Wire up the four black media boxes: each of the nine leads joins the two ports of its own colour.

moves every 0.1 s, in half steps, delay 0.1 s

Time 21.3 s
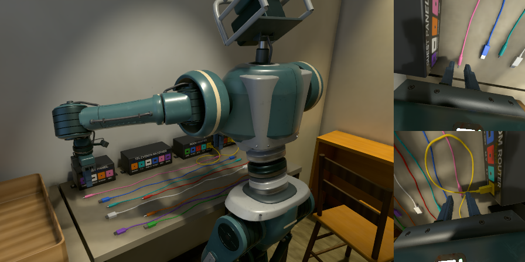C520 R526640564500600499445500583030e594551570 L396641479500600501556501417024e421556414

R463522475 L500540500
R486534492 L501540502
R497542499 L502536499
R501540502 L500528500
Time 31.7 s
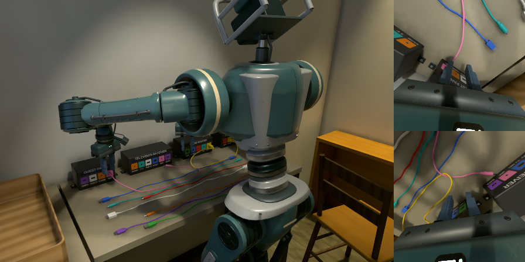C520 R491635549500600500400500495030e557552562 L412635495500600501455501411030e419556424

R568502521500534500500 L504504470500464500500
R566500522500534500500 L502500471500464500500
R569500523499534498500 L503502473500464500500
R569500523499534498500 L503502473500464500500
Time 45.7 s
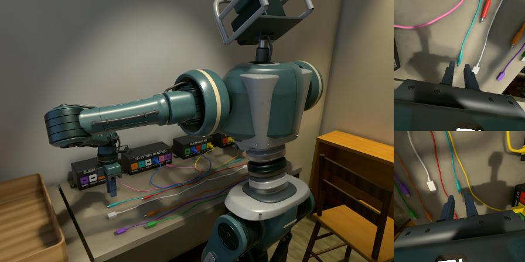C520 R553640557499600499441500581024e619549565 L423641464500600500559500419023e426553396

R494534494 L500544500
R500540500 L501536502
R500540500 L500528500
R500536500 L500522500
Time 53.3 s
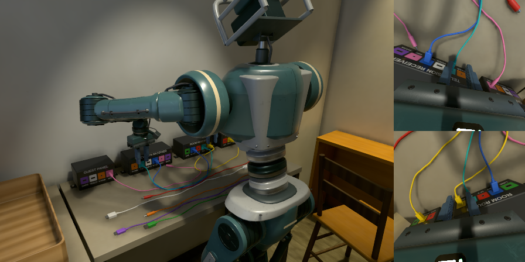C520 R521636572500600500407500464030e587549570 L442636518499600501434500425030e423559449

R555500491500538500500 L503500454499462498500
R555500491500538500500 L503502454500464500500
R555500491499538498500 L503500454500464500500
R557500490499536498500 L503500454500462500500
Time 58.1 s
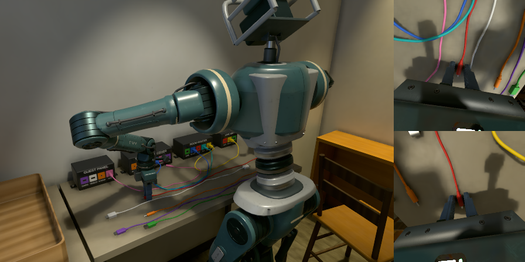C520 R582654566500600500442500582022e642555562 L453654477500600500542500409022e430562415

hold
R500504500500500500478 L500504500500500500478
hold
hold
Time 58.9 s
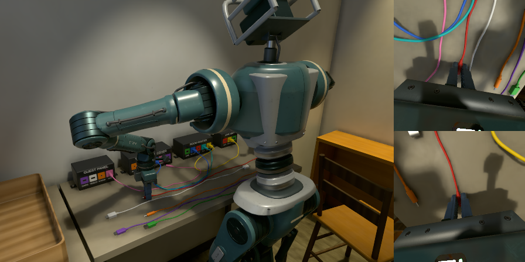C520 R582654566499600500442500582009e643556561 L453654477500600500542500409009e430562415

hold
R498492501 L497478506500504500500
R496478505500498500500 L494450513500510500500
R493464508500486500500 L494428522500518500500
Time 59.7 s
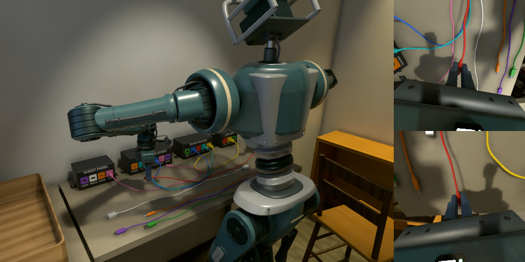C520 R580644568499600500427499568009e646554560 L454636486500600501522501402009e429558416

R481466516497464499500 L550490570500530500500
R477470516500462500500 L552498569502530499500
R471474517500462500500 L556502569501530497500
R466482517500464500500e469490523 L556502569500530500500
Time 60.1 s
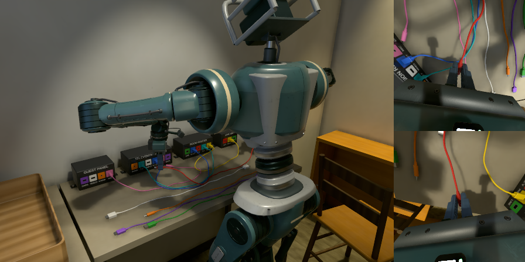C520 R576637572500600499411500545009e644552561 L465634501500600500499500400009e427560435

R463486519500464500500e467488524 L555502570500530500500
R464492521501462502500e468490521 L554500568502530499500
R463494519501462502500e464494521 L555500567502530499500
R462498518500464500500e463500519 L554502568502530499500
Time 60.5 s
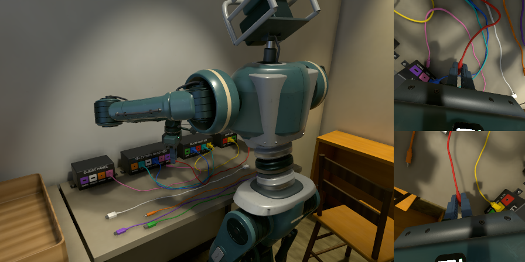C520 R568634576499600500402499518009e637550566 L477634516500600500476500403009e431562455

R462502518500464500500e463500519 L554502568500530500500
R462502518500464500500 L554502568500528500500
R463502519500464500500 L554502568502528499500
R463504519500464500500 L553502567502530499500
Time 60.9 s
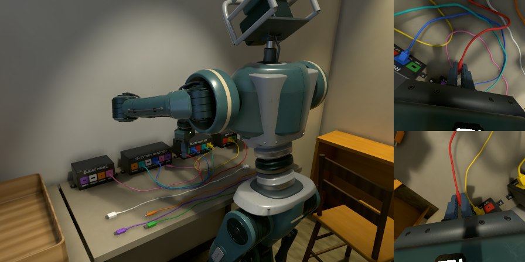C520 R561634579500600499400500494009e629550570 L488634529500600500458500409009e439564473

R463506519500464500500 L553502567503530501500
R463508519501462502500 L555500567501530502500
R464510518501462502500 L554500568500530500500
R470516520500464500500 L552504569502530499500
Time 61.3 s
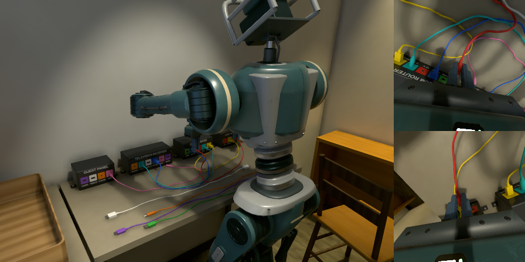C520 R552636584499600500407499463009e620550573 L501634546500600500436500423009e451565488

R474522522500466500500 L548510571502530499500
R480528521500474500500 L533522569500528500500
R487532517500484500500 L516534560500526500500
R492528509 L502542538503516501500
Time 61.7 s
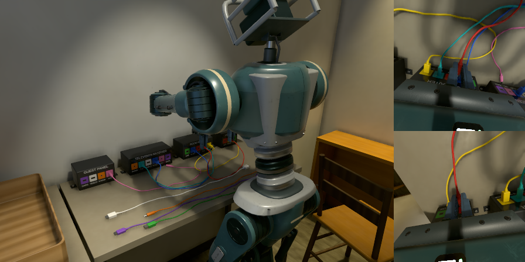C520 R546641588500600499417499444009e613553575 L510638561500600500421500439009e466567499

R498522504 L494540517
R500512500 L494524506
hold
hold
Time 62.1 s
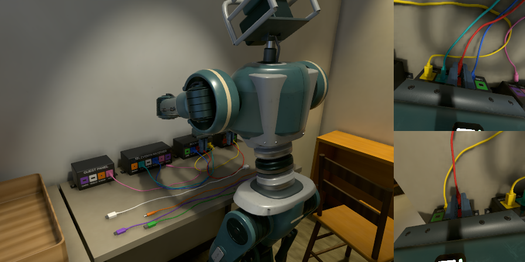C520 R546645589500600499418499443009e610555575 L509644565500600501418501443009e472570501

L499502498
hold
hold
hold
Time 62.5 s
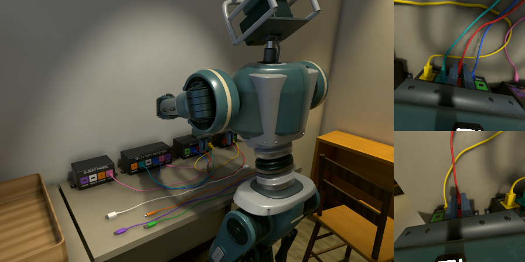C520 R546645589500600499418499443009e610555575 L509644565500600501418501443009e472570501

R494500510500498500500 L495498507
R489500518 L490496515
R488500516 L491498517
R493500511 L493500511
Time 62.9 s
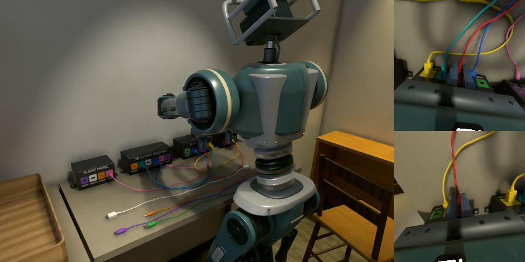C520 R544645592500600499419499442009e609556575 L508644567500600501418501443009e473570501

R494500510501500502500 L493500508
R493500511 L493500511
R488500516502500503500 L490500515501500502500
R486500520505500504500 L488500519504500502500
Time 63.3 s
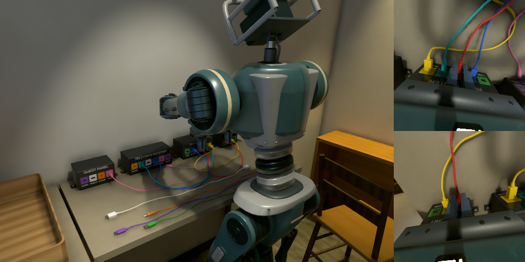C520 R543645593500600499419499442009e607556575 L507644568500600500418500443009e475570502

R482500524507500505500 L485500525507500505500
R481500527507500505500 L481500527507500505500
R481500527 L483500526
R481500527
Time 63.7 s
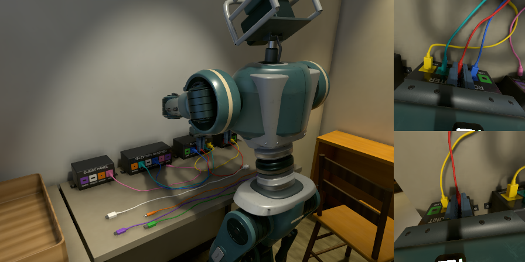C520 R543645594499600500419499442009e606557575 L506644569499600501418499443009e477571503

L483500526509500504500
hold
hold
R492500514502500503500 L491500512504500500500
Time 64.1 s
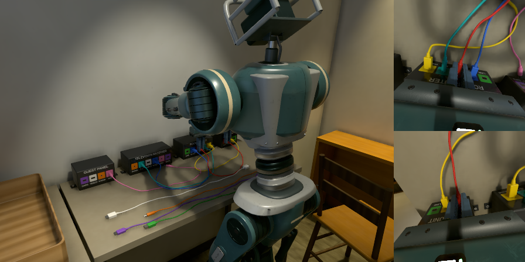C520 R543645594500600500419500442009e606557575 L506644569499600501418499443009e477571503

R500500500498500501511 L500500500501500497511
R502500499e503492501 L502500499499498498500
R502500499
hold
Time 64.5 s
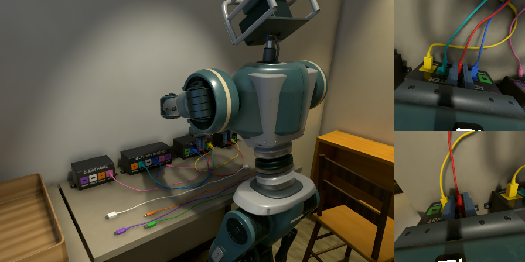C520 R542645594499600499419499442020e606556576 L506644569500600500418500442009e476570503

hold
hold
hold
hold
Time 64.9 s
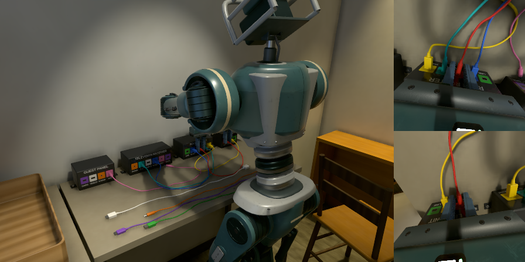C520 R543645594499600499419499442020e607556576 L506644569500600500418500442020e476570502

R500498500 L500496500
R500484500 L499478498500498500500
R502470499500502500514 L496458493500494500514
R509462495500514500500 L488458472500482500500
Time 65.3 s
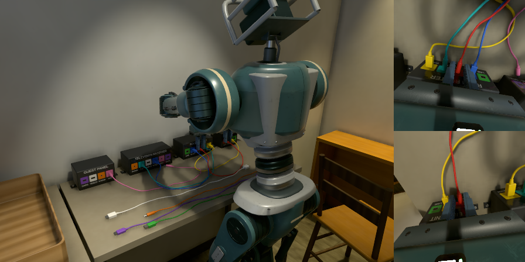C520 R543642594499600499418499442022e607555575 L506641569500600500419500441021e475569502

R518464492500526500500 L480472449500470500500
R530476487500532500500 L472486435500466500500
R538486482500536500500 L470496432500466500500
R545496481499536498500 L471500434499466498500
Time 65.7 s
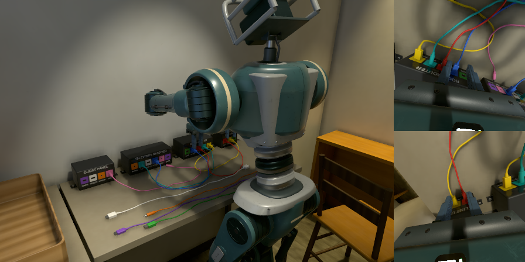C520 R548636592499600500409499459034e613552575 L501636558500600501433501425034e462565497

R546498483499536498500 L471500434499466498500
R545500481500536500500 L471500434497466499500
R545500481500536500500 L471502434498466501500
R545500481500534500500 L471502434498466501500
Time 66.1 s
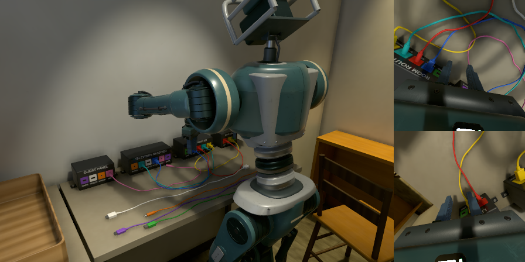C520 R558636588499600500401499486034e623551572 L495636543500600501455501411034e450565486

R545502481500534500500 L470500432500466500500
R546502480499536498500 L470500432500466500500
R546500480499536498500 L472500433499466498500
R546500483500534500500 L471500434497466499500
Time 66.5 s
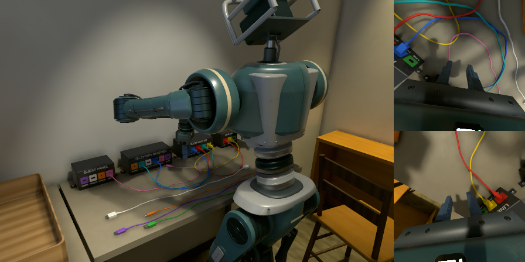C520 R567636583499600500401500513034e633551568 L488636528500600501479501402034e440565474

R545502481500536500500 L471500434498466501500
R545502481500536500500 L471500434498466501500
R545502481500534500500 L471500434500466500500
R545502481499534498500 L470500432500466500500
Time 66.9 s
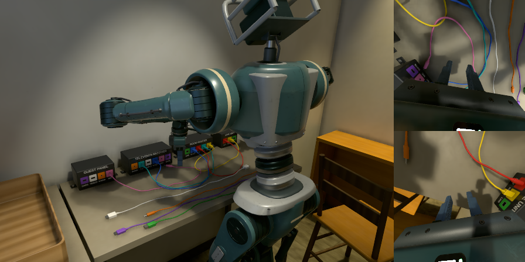C520 R577636580499600500408499539034e642551562 L482636514500600500505500400034e433565461

R546504480499536498500 L470502432500466500500
R545506481500536500500 L471502434498466501500
R545508481500534500500 L472504435498466501500
R545510481500534500500 L471508434500466500500
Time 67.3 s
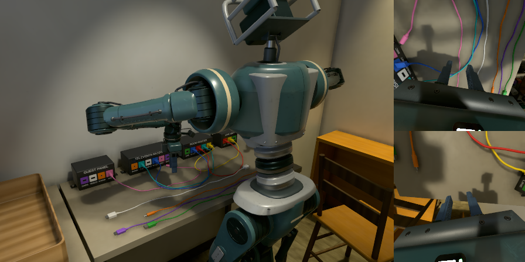C520 R587637575499600500421500562034e651551555 L475636499500600500531500405034e429564444

R543510482500536500500 L472512435500466500500
R539508484500532500500 L475514441498470501500
R534508487499526498500 L478512450500474500500
R518506492499516498500 L486508471500486500500
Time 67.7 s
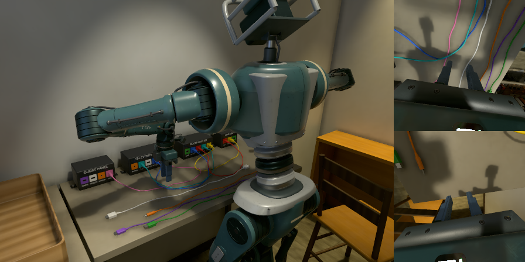C520 R596639572499600500439500579034e658551548 L470639486500600500553500415034e428563428

R505502497500506500500
L500500500
hold
R500500500
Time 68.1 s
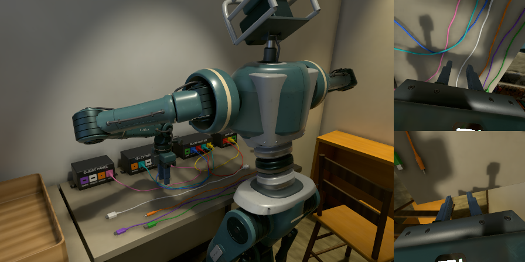C520 R598639571500600500443500582034e660551546 L468639483500600500556500417034e428563423

B500503500
B499508500
B499513500
B498519500
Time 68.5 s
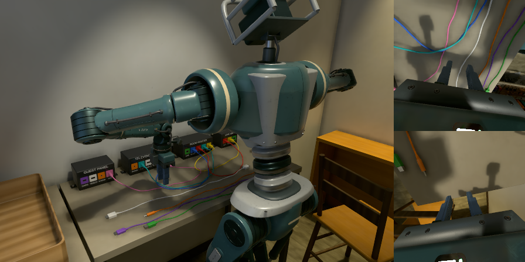C520 R596639570499600500443500582034e658551545 L467639482499600500556500417034e427563422

B498523500
B498528500
B498531501
B497533501
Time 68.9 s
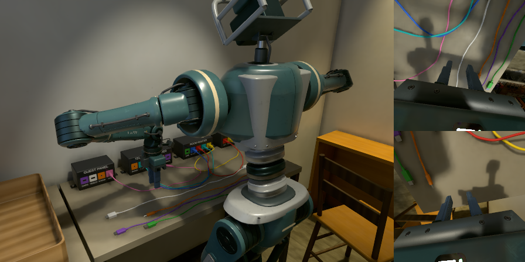C520 R588639563499600500443500582034e651551539 L459639475499600500556500417034e420563416

B497535500
B497536500
B497537500
B497536500
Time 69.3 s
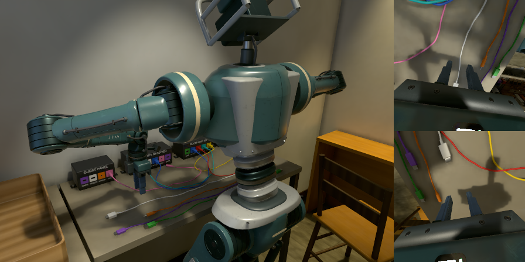C520 R576639553500600500443500582034e639551530 L447639465500600500556500417034e408563406

B497534500
B497531501
B497529501
B498525500
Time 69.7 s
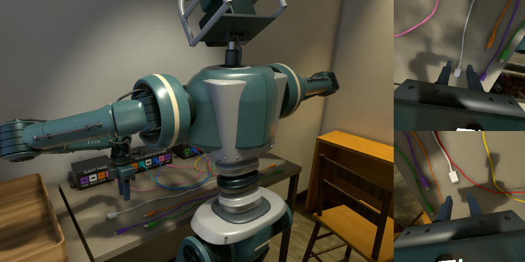C520 R564639544500600500443500582034e628551520 L435639456500600500556500417034e397563396

B498520500
L501500502 B499516500
B499510500
B500505500
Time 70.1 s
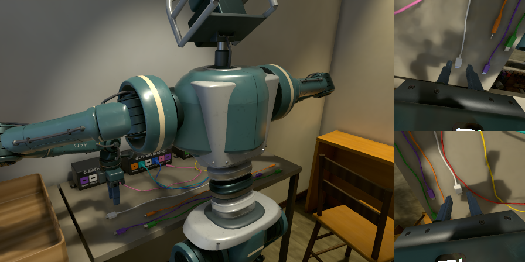C520 R558639538500600500443500582034e620551514 L429639450500600500556500417034e390563390

hold
hold
hold
hold
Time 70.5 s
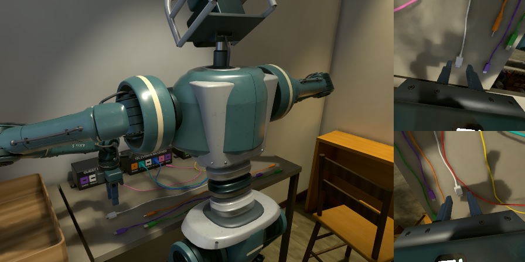C520 R557639538500600500443500582034e619551513 L428639450500600500556500417034e388563390

R519502512500494500466 L495522496500496500497
R537506525500490500500 L493542492500494500500
R544508528500488500500 L496548493
R538510526502488499500 L498544497
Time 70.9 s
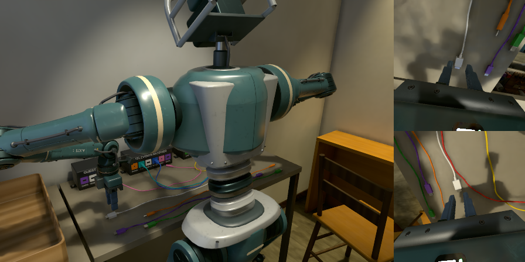C520 R562640542500600500439500579015e621551512 L427645449500600500558500419031e389564389

R524520518 L500536500
R508534507500498500500 L500528500
R500540500 L500522500
R500540500 L500518500
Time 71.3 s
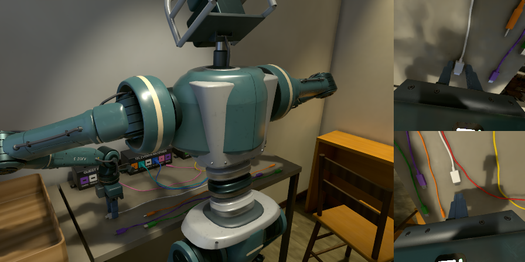C520 R567644545500600500435500576000e621551511 L427652449500600500558500419031e389567391

R500534500
R500526500
R500518500
R500512500500500500528
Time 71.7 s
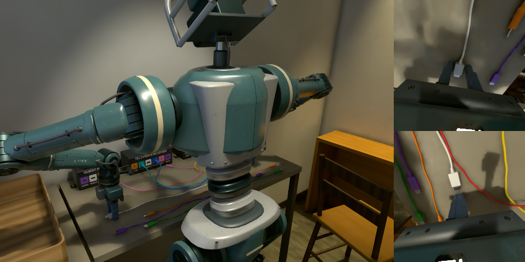C520 R567652545500600500435500576000e618552515 L427654449500600500558500419031e390568391

R500506500
hold
hold
hold
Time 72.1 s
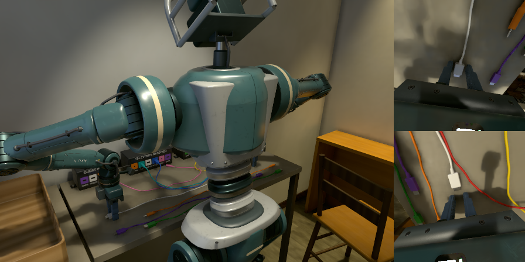C520 R567653545500600500435500576024e617552516 L427654449500600500558500419031e390568391

R500500500
hold
R499500498
R495500496
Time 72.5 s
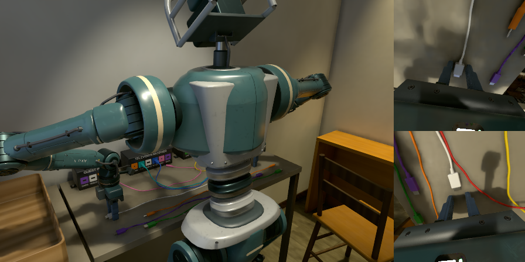C520 R567653545500600500435500576028e617552516 L427654449500600500558500419031e390568391

R487500489
R476500482
R472500479
R474500478
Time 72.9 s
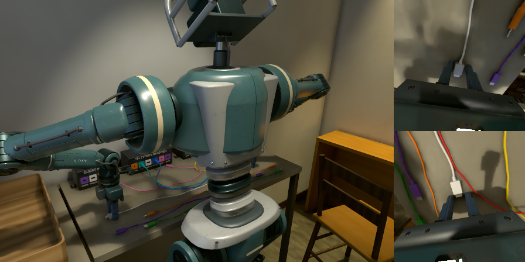C520 R564653542500600500435500576028e617553516 L427654449500600500558500419031e390568391

R474500478
R476500479
R486502487
R494504494
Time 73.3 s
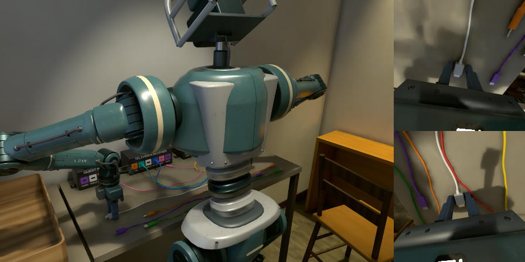C520 R558653537500600500435500576028e615554518 L427654449500600500558500419031e390568391

R497504499
hold
R500502500500500500472 L500504500500500500469
hold
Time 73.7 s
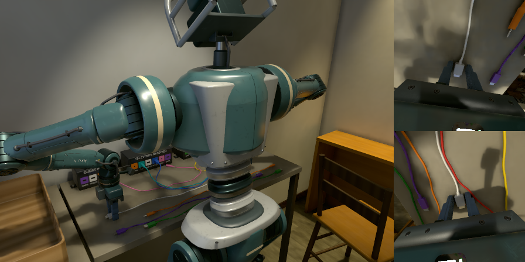C520 R558654537500600500436500577028e614554519 L427654449500600500558500419031e390568391

hold
hold
hold
hold
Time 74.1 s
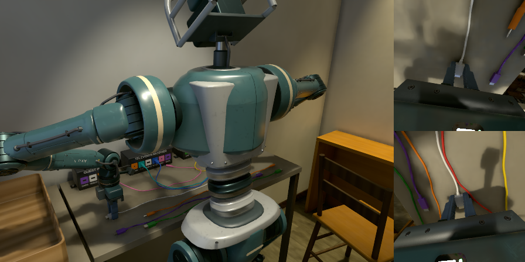C520 R558654537500600500436500577019e614554519 L428654449500600500558500419019e390568391

hold
hold
R493478508500494500500 L496490505
R486450520500490500500 L493478508500502500500
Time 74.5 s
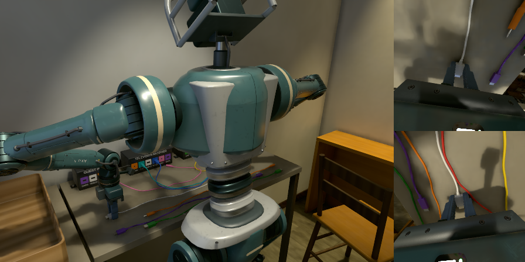C520 R558653537500600500435500576019e614554519 L428654449500600500558500419019e390568391

R477430525500482500500 L491466512500514500500
R469426523500472500500 L491460512500526500500
R448436514500468500500 L490458515500534500500
R430454503499468498500e462494543 L490460515499536498500
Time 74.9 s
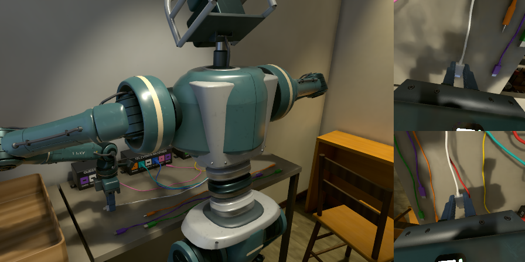C520 R552639542499600501424499564019e615552518 L426646451500600500547501412019e389565391

R419472492499468498500e445494553 L486464520500538500500
R413486486500468500500 L484466523500538500500
R411496478498468501500 L483470526500536500500
R413500477498468501500 L479476528500536500500
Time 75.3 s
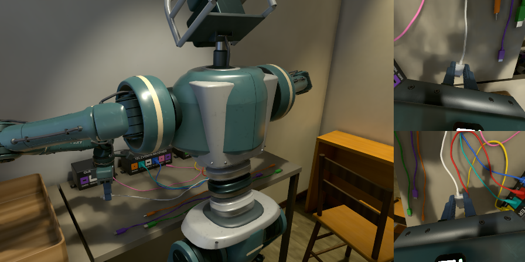C520 R534633539500600500410500544019e604551528 L423638456500600500520500402019e388562392

R414502479501468502500 L478484534500538500500
R414502479501468502500 L477488536500538500500e497490527
R411502478500468500500 L476492535500536500500e497488527
R413502477500468500500e409500530 L474494536500536500500
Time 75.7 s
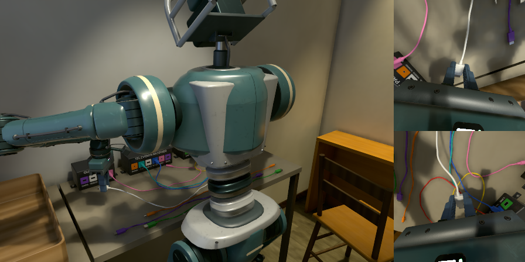C520 R515634534500600500402500521019e587553538 L418635463500600500492500400019e387559396

R413500477501470502500 L474498536500536500500
R411500478499468503500 L475500537500538500500
R413502477498468501500 L475502537501538502500
R413502477500468500500 L475502537501538502500
